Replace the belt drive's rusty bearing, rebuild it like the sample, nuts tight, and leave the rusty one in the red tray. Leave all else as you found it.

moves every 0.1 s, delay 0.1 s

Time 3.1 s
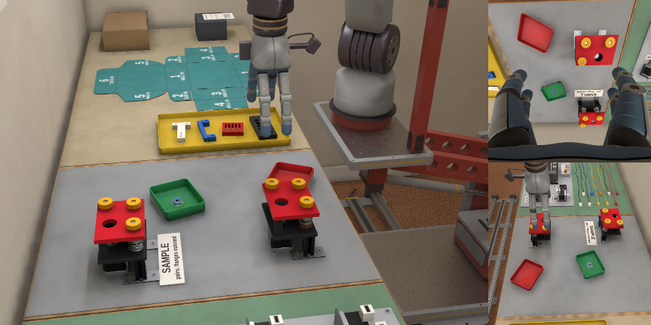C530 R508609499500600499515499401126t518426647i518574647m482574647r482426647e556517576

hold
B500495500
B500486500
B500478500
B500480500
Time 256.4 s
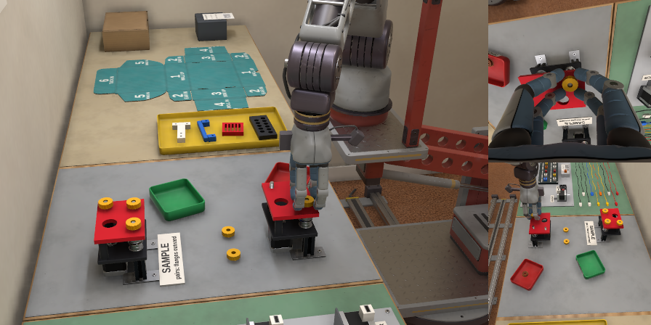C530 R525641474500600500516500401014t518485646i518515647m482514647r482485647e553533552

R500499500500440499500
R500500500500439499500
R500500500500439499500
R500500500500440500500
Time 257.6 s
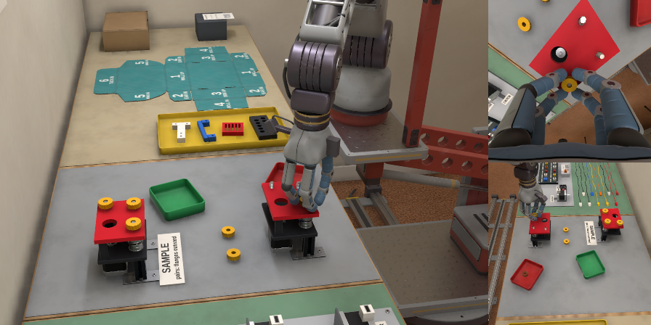C530 R525640474500600500554500584005t518490646i518511647m482510647r482489647e553533552

Rt500505500i500495500r500501499
Rt500504500i500495500m500496499r500500499
R500500500500505500500t500505497i500491496m500489495r500511495
R500500500500519500500t500511494i500483491m500481490r500520491
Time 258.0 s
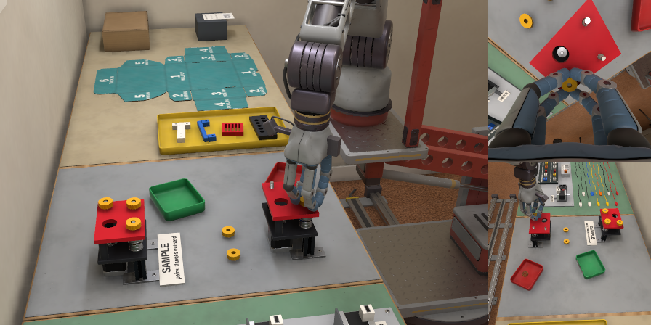C530 R525641474500600500553500585000t518494647i518507647m482507648r482491647e553533552

R500500500500534500500t500512494i500482491m500480490r500521491
R499500500500547501500i500483491
R499500500500556501500
R500500500500560500500t500512494i500482490m500479489r500520490
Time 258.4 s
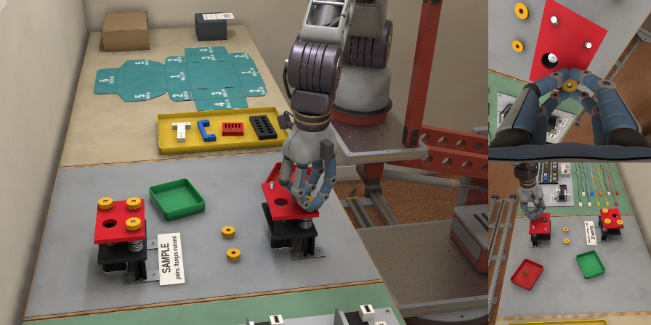C530 R525641474500600500589500545000t519495646i518505646m482505647r482495646e553533552

R500500500500561500500t500514493i500479489m500477487r500522488
R500500500500560501500t500516492i500477487m500474485r500524486
R500500500500560501500r500525486
R500500500500561500500
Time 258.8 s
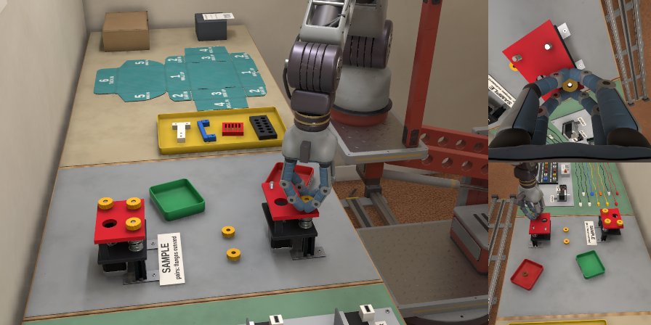C530 R525641474500600500595500470000t519495646i518505646m482505647r482495646e553533552

R500500500500561500500
R500500500500560500500
R500500500500560501500
R500500500500561501500
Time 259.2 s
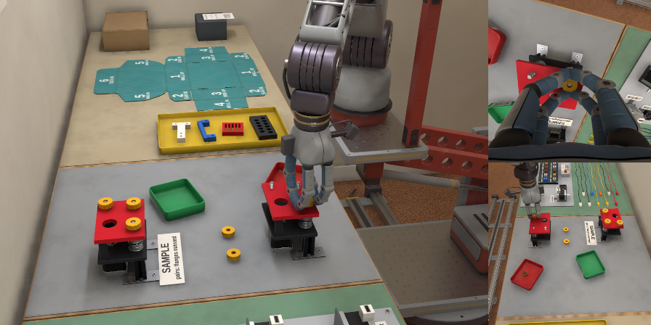C530 R525641474500600500537500407000t519495646i518505646m482505647r482495646e553533552

R500500500500561500500
R500500500500560500500
R499500500500560501500
R500500500500561501500
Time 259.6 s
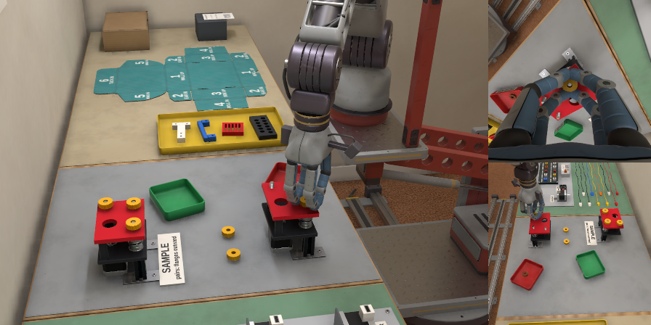C530 R525641474500600500443500418000t519495646i518505646m482505647r482495646e553533552

R500500500500561500500
R500500500500560500500
R500500500500560501500
R500500500500561501500
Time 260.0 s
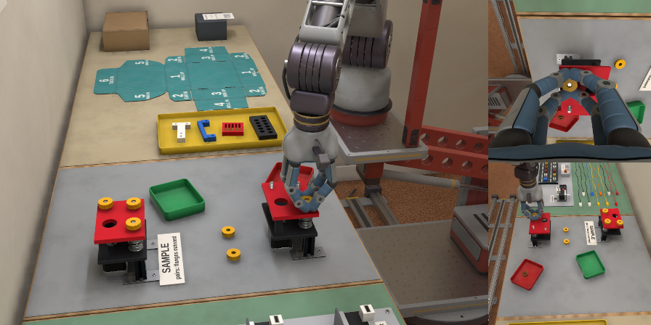C530 R525641474500600500400500493000t519495646i518505646m482505647r482495646e553533552

R500500500500561501500
R500500500500560501500
R500500500500560501500
R500500500500560500500
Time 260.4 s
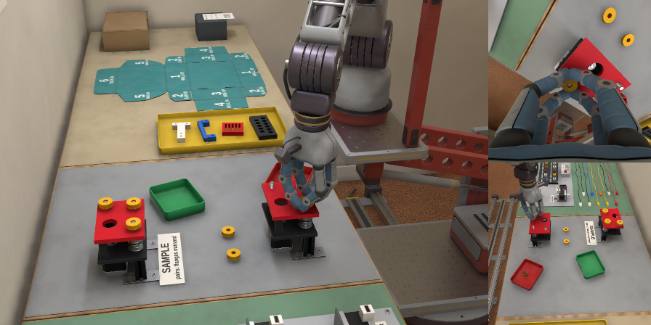C530 R526641474500600500431500572000t519495646i518505646m482505647r482495646e553533552

R499500500500558500500t500515492i500478487m500475486r500523487
R499500500500550501500t500508495i500487492m500485491r500514492
R500500500500537501500t500497499i500501498m500500497r500499498
R500500500500520500500t500491500i500509500m500509499r500491500
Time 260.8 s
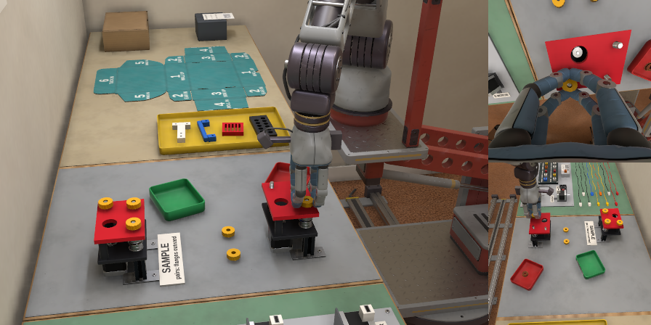C530 R525641474500600500502500600000t519495646i518506646m482506647r482495646e553533552

Ri500509501r500491501
Rm500507501r500492502
Rt500497501r500496501
R500500500500496500500
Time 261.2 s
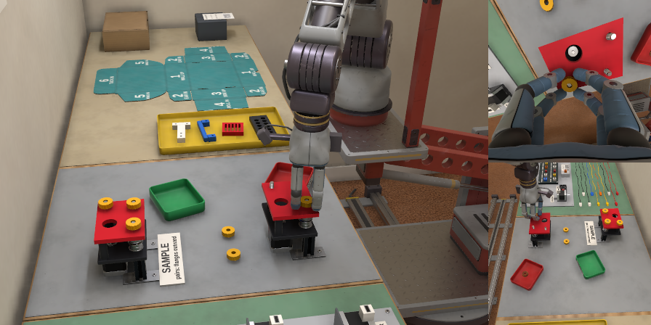C530 R525641474500600500513500599012t519486646i518514646m482514646r482486647e553533552

R500500500500483500500
R500500500500468500500
R500500500500455500500
R500500500500448499500
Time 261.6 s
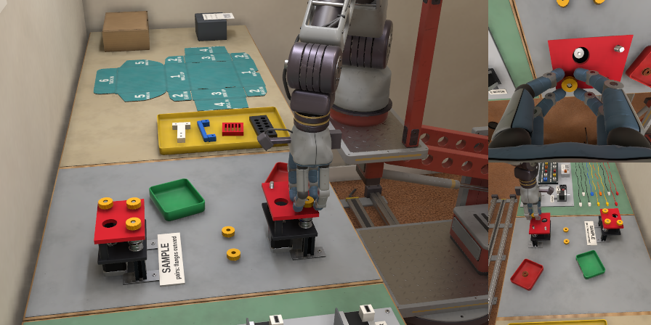C530 R525641474500600500480500598014t519485647i518515646m482514646r482485647e553533552

R500500500500445499500
R500500500500444499500t500498500i500502500m500503500r500498500
R500500501500444500500t500494500i500506500m500506500r500494500
R500500501500444500500t500493500i500508500m500508500r500492500
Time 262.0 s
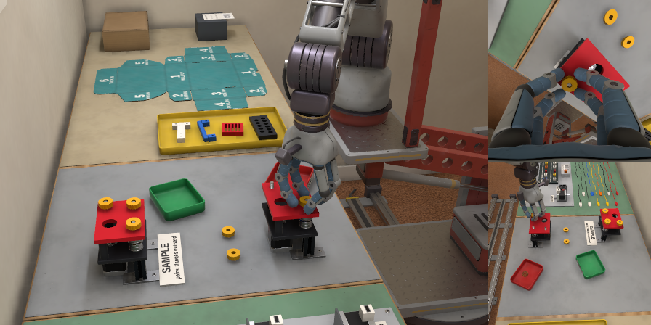C530 R525641474500600500416500554015t519484647i518515646m482516646r482485647e553533552

R500500502500444499500m500506500r500494500
R499500502500443499500
R497500503500444499500
R496500503500444499500
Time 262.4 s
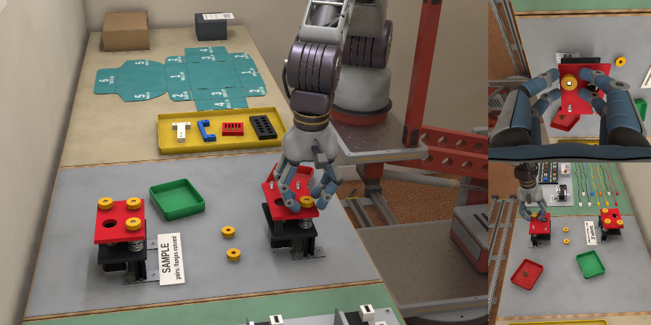C530 R525641475500600500403500474029t519478647i518522646m482522647r482478647e553533552

R495500502500444499500
R494500500500444500500
R494500498500444500500
R494500496500444499500
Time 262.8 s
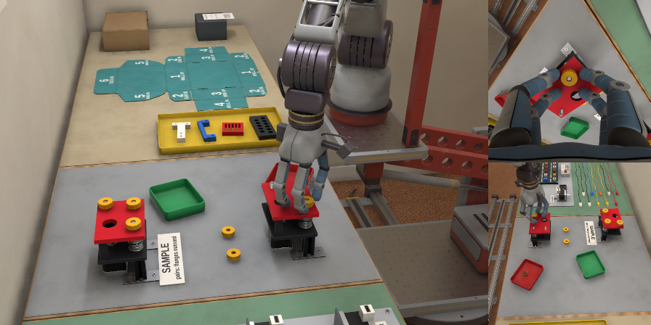C530 R523641475499600500453500412029t519478647i518523646m482522647r482478647e552533553

R496500493500444499500
R498500492500444499500
R501500492500443500500
R502500493500446500500t500503500i500498500m500498500r500503500
